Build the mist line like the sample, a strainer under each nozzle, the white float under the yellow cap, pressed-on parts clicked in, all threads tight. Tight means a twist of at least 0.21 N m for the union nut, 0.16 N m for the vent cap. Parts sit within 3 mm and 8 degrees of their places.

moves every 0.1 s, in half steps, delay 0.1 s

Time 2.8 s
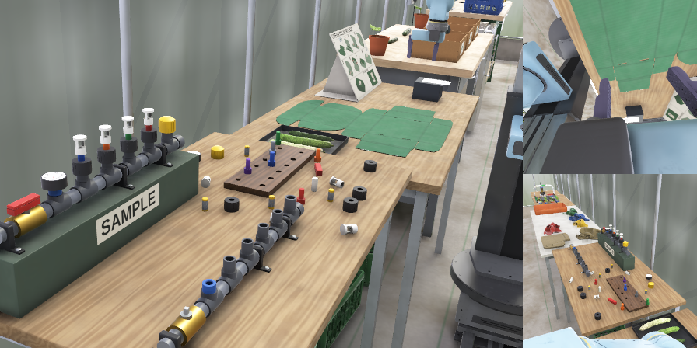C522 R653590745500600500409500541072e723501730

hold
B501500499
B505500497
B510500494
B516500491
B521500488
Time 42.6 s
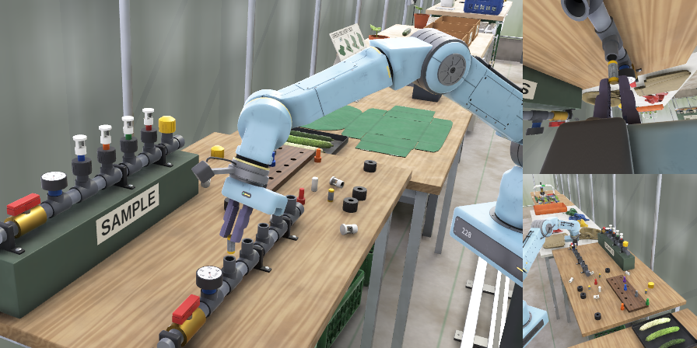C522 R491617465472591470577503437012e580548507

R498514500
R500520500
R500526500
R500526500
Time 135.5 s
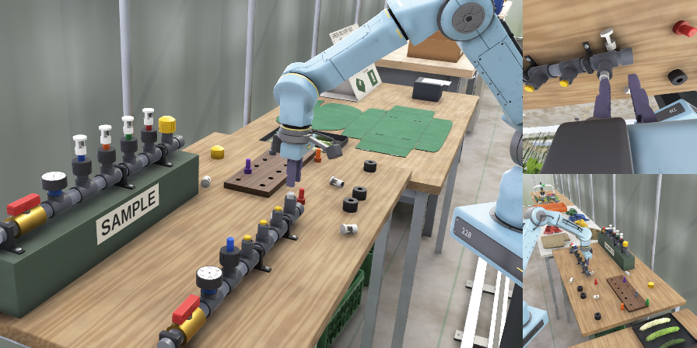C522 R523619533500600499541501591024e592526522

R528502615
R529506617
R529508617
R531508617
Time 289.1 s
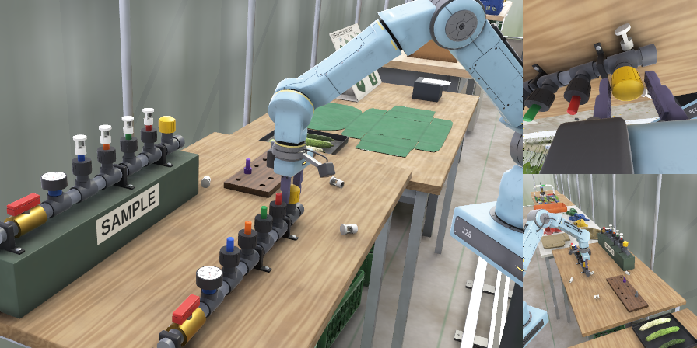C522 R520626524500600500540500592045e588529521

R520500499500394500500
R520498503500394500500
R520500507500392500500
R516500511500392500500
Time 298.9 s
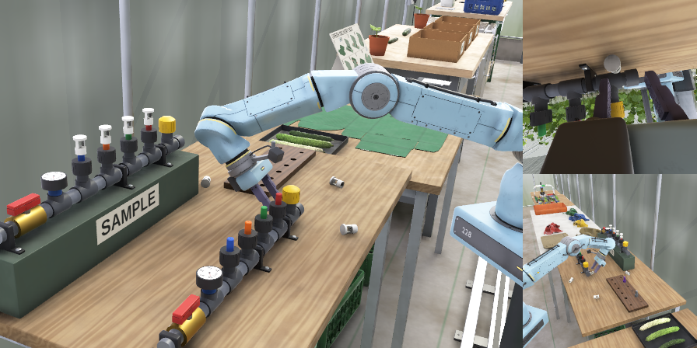C522 R514635534559578478535499594044e561571544

R522530491500494500500
R520526493
R514516495
R506506500
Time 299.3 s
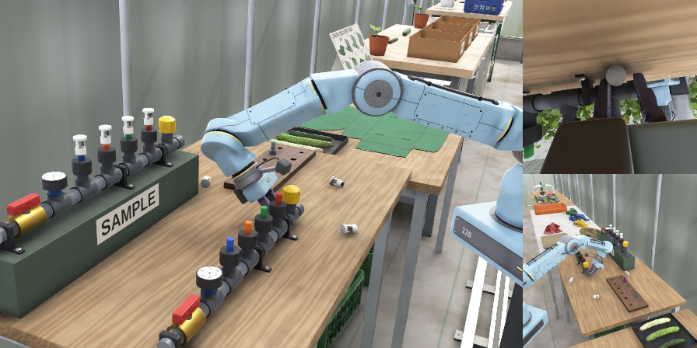C522 R518641531560577481531500595031e562569542

hold
R500502500
hold
R500500500500500500469
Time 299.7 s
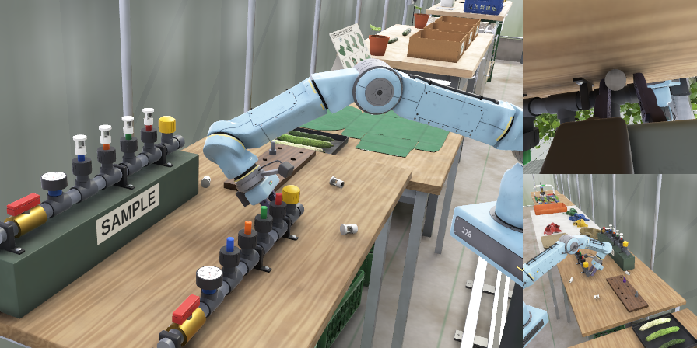C522 R519642531560578481531500595031e562568542

hold
hold
hold
hold
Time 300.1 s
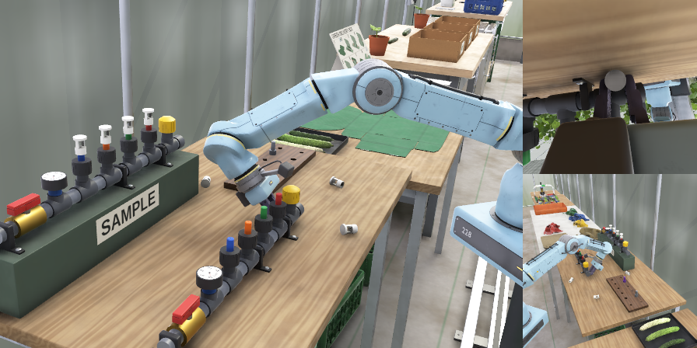C522 R519642531560578481531500595018e562568542

hold
R498498500
R490494504
R482486507
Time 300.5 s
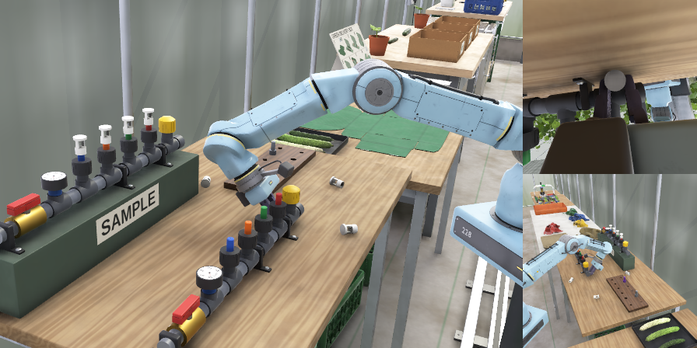C522 R518642531560578480531500595017e562568542

R476462509
R478436509
R488410504
R494396496500500504500
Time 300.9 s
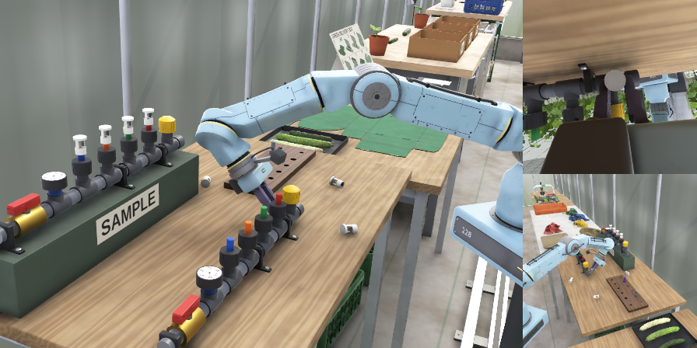C522 R514631533560578481531500595017e562568543

R491398472507500516500
R486414449513500528500
R481442429517502537500e540422436
R477470423518502543500e543430430
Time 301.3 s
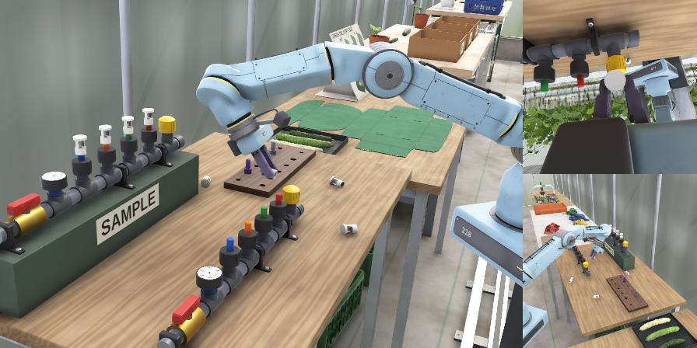C522 R512612527551585485531499595017e566557539

R473488417518502547500e545440430
R473494413520504551500e549446428
R472498409522504553500e551456424
R468500401522504557500e551466416
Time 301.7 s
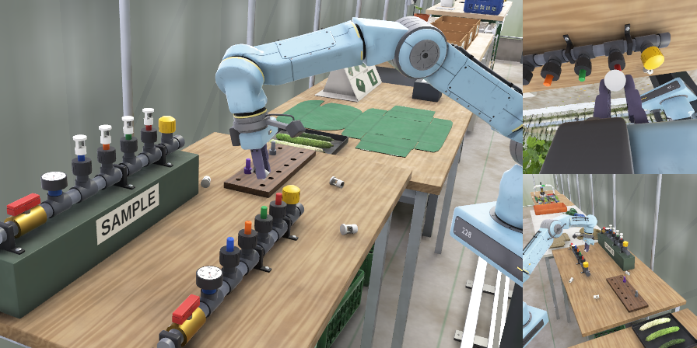C522 R506608510518598497534496594017e576544523

R466500395522504561500
R466498391524504563500
R466498391524504563500
R468502399522502559500
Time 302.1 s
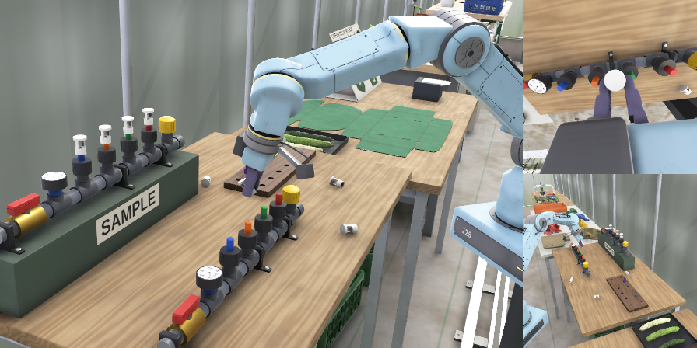C522 R499607487474595515539496592017e588539503

R472506409518502555500
R479512425516502543500
R484518443511500534500
R489520468507500520500
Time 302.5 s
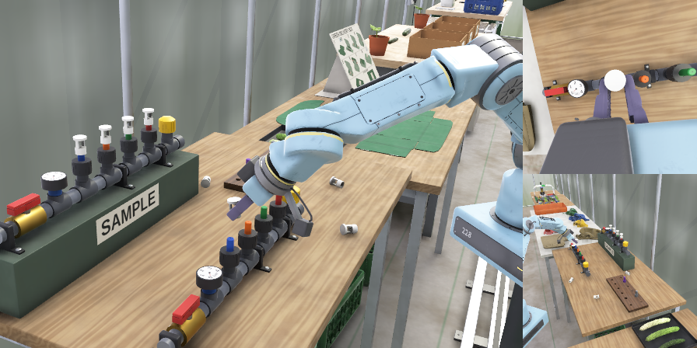C522 R493608467440575528541499591017e596548483

R496518488504500508500
R500512498
hold
R500502500
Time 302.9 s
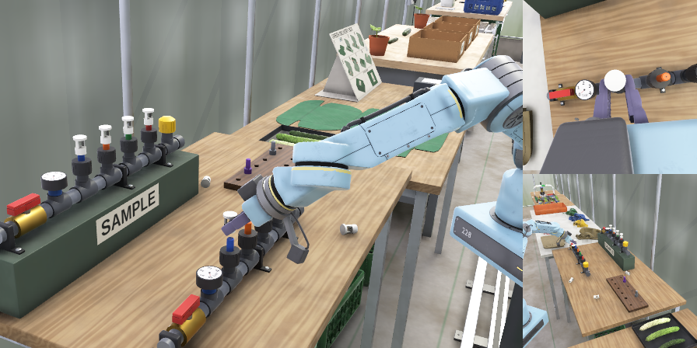C522 R491612463434568530541500591017e598554477

hold
hold
hold
hold
R502508502
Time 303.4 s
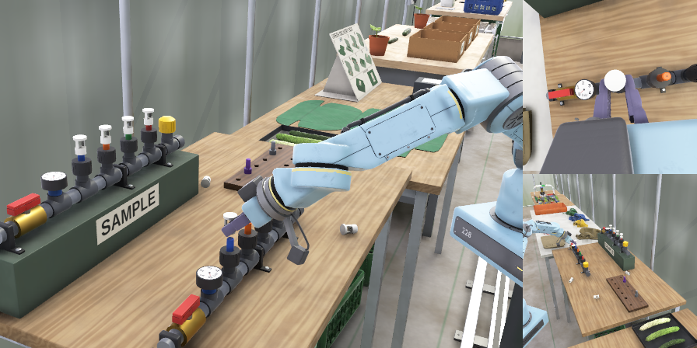C522 R491612463434568530541500591017e598554477

R502518502502500500500
R500522502
R500522500
R500518500
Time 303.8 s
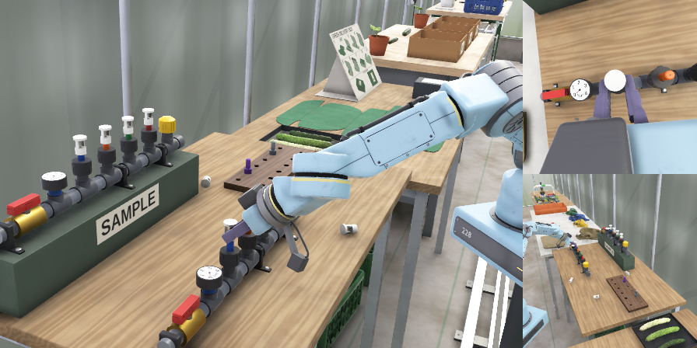C522 R492616463434568531541499591017e598556476

R500522500
R500516500
R500520500
R500522500
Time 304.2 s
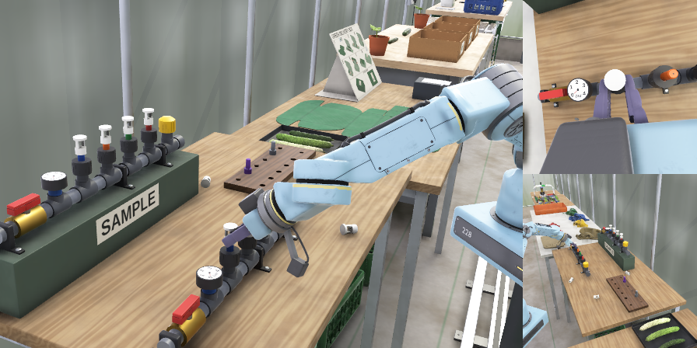C522 R492617463433567531541499591017e598557475

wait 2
R500526500
R500528500
R500532500
R500534500
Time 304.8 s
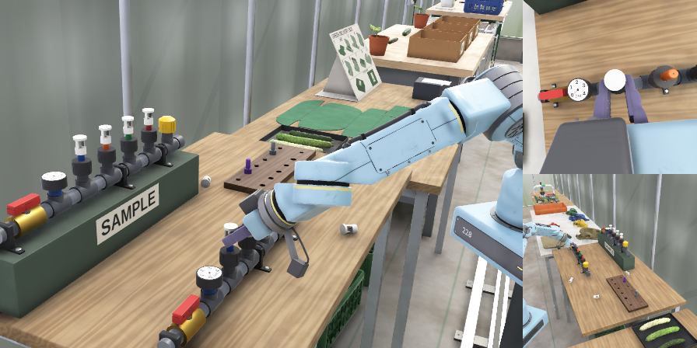C522 R492617463432567531541499591017e598557475

R498534500
hold
hold
hold
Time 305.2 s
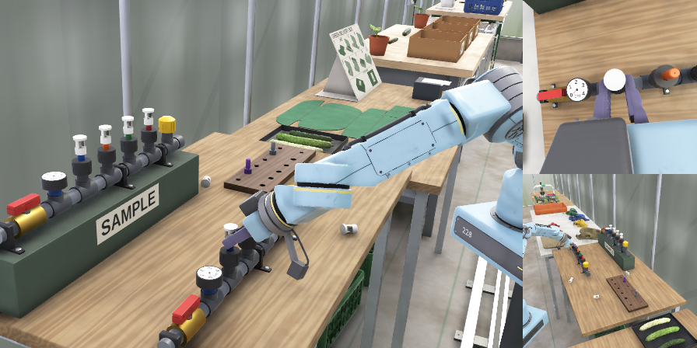C522 R492618463432566532541499591017e598558474

R500522500
R500514500
R500506500
R502500500
R502498500
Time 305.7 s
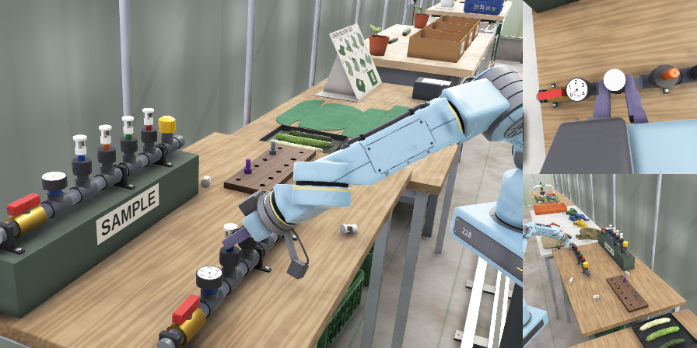C522 R492618463433568531541499591017e598557475

hold
hold
R502498500500500500513
hold
hold
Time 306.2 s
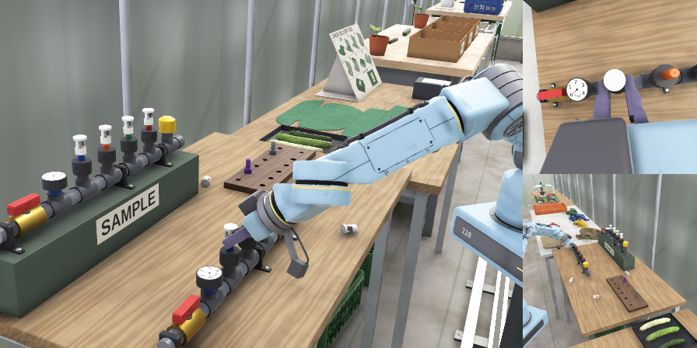C522 R492618463433568531541499591020e598557475

hold
R500500502
hold
R504494500
R512486494
R522466487
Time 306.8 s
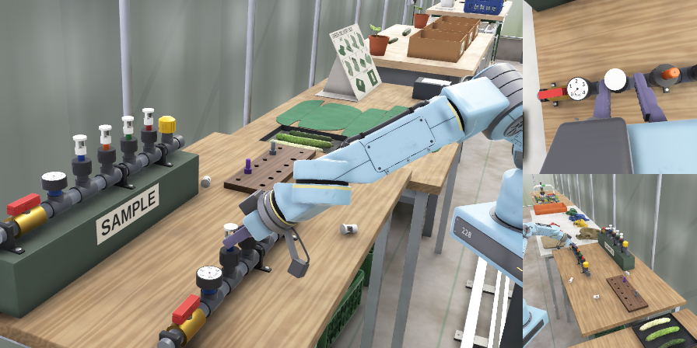C522 R492617463433568531541499591031e598556475

R531442481
R534444511494502492500
R538464563485502481500
R540488603479504473500
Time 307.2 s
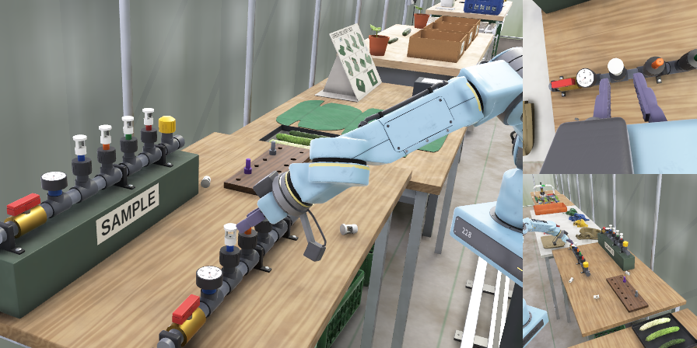C522 R498608461435570530542500591031e604548476

R542504610477504469500
R544512608475504469500
R544512610475504469500
R544512610477504469500
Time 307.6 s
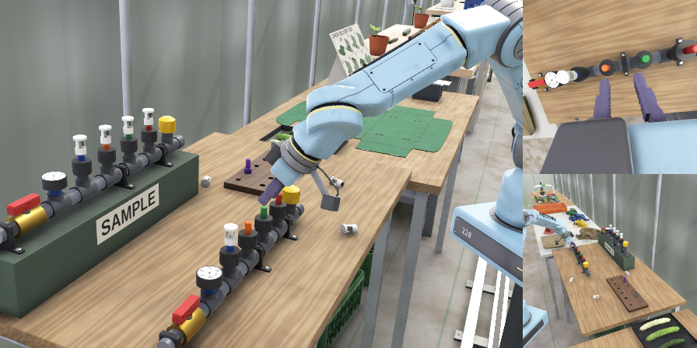C522 R507607484453586518545506589031e603529496

R544512608479504469500
R544512608479506469500
R544510610479506467500
R544510610479504467500
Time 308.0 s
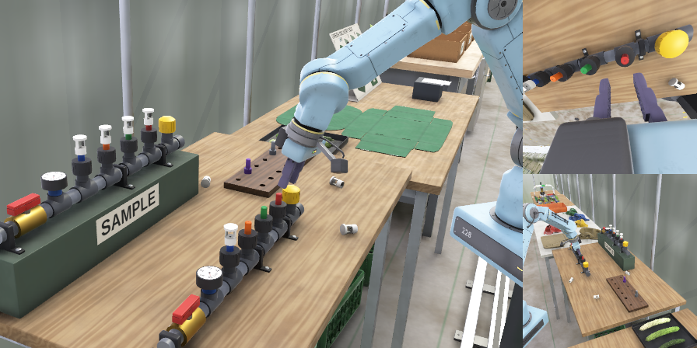C522 R518610508474596503550510586031e600519519

R544510608479504469500
R544510608479506467500
R544510608479506467500
R544510610481506467500
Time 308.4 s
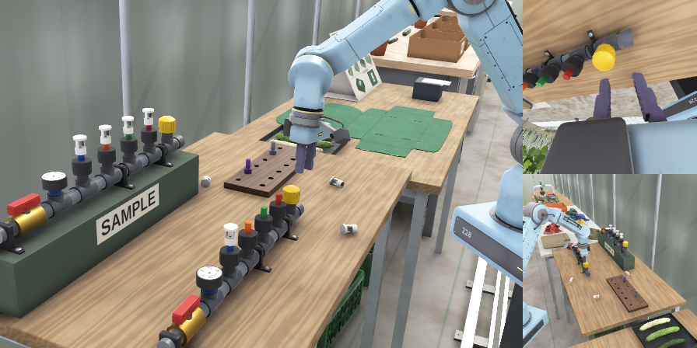C522 R529612535501599486557511582031e597518544

R544508608483504467500
R544508608481504467500
R544508610481504467500
R544510610483504467500
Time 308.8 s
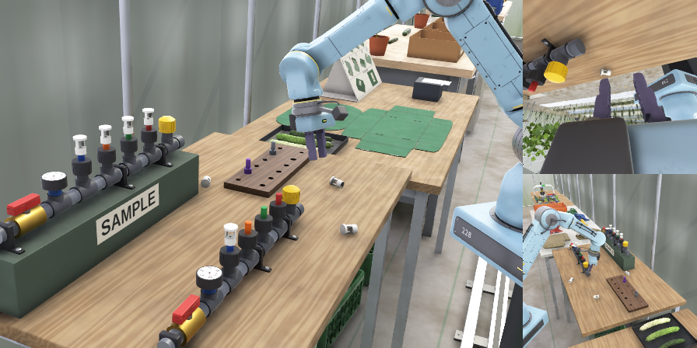C522 R538613556521594473562509578031e594521556

R544516608483504467500
R540530601483504469500
R535548589487504470500
R529562569491502478500
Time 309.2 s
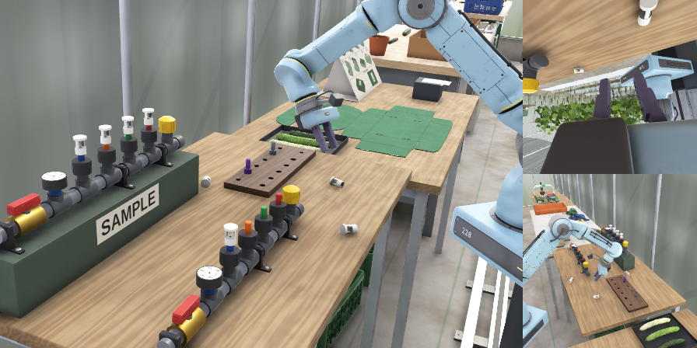C522 R549619582544580458566503575031e586534576

R518566541493502486500
R509558518
R502540506500500498500
R500520502
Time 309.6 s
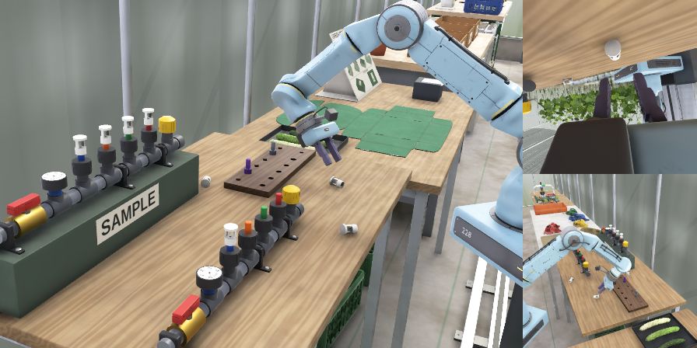C522 R552631590550573454567500574031e582543581

R500508500
hold
hold
hold
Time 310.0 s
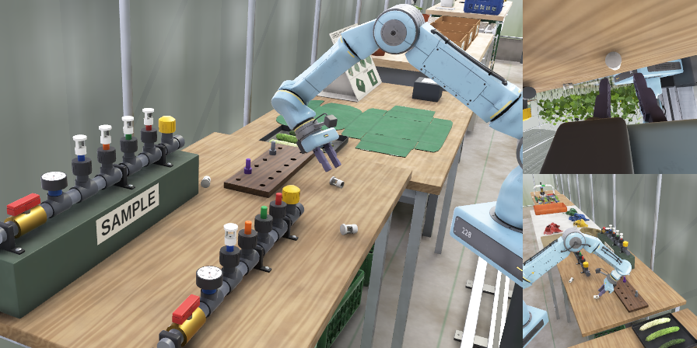C522 R552633590550574455567500574031e581544582

hold
R504508494
R509518486
R517528479
R523534477
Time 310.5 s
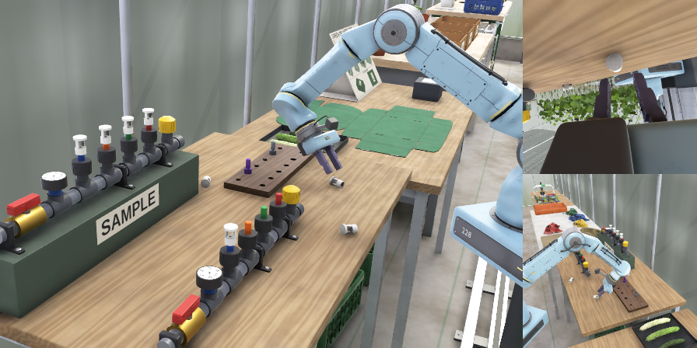C522 R553635589550574455567500574031e581544581

R521530483
R516520489
hold
R502502498
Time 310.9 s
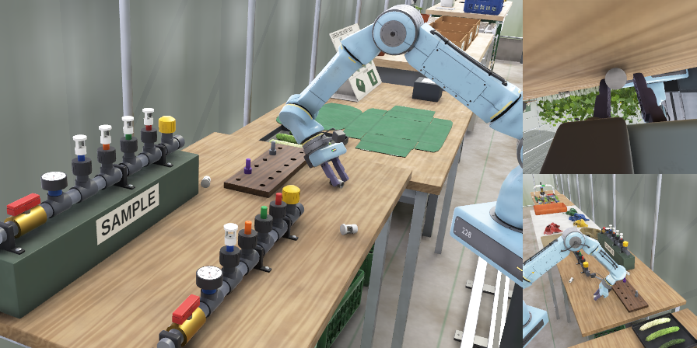C522 R558641585550573455567500574031e580544580

hold
hold
R500500500500500500469
hold
hold
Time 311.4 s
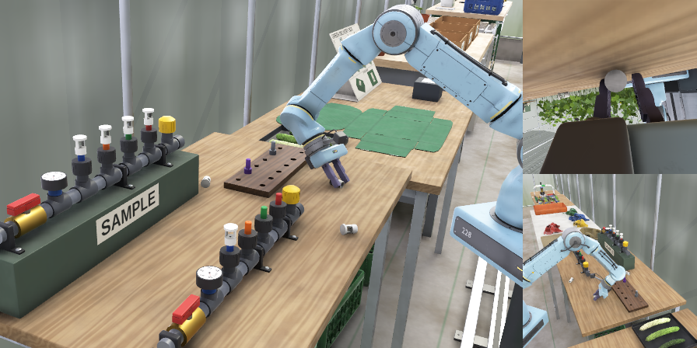C522 R558642585550574455567500574024e580544580

hold
hold
hold
R500498500
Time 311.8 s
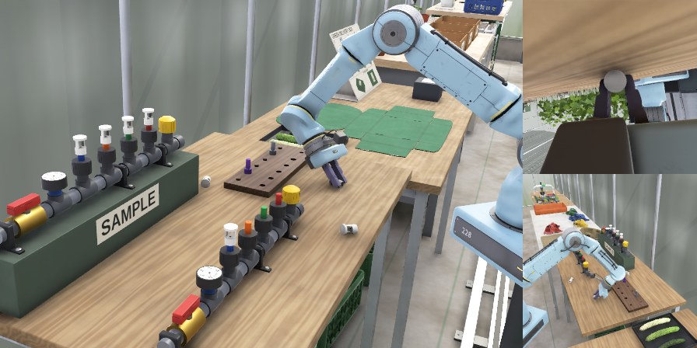C522 R558642585550574455567500574018e580544580

R500486500
R498470500
R496444494502500502500
R491420486504500504500
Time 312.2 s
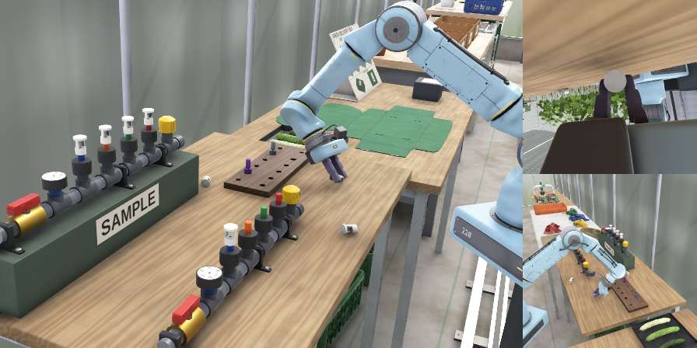C522 R557635585550574455567500574017e583540578

R483410465508498512500
R470416443513498518500
R457436420519500523500
R448460406525500529500
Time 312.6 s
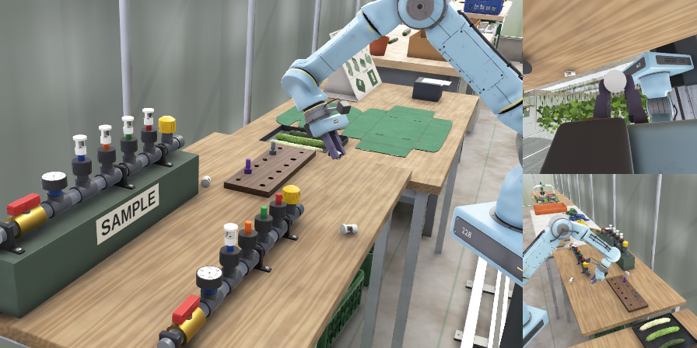C522 R552619575542582462566501575017e589529570

R446480398527500531500e525460423
R444490396525500533500
R442494398525500533500
R442492396527500533500
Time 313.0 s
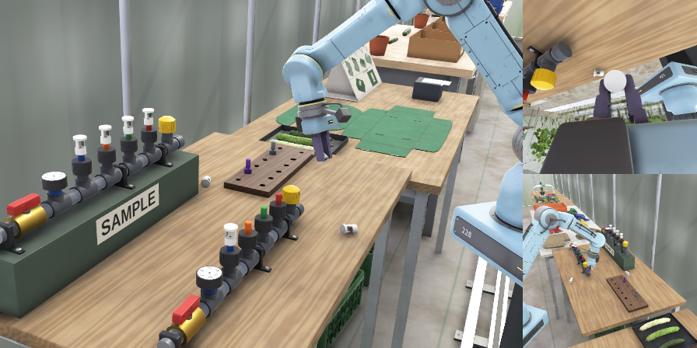C522 R540614553521596480566501575017e595520553

R442490396527498533500
R442492398527498533500
R442492396527500533500
R442490396529500533500
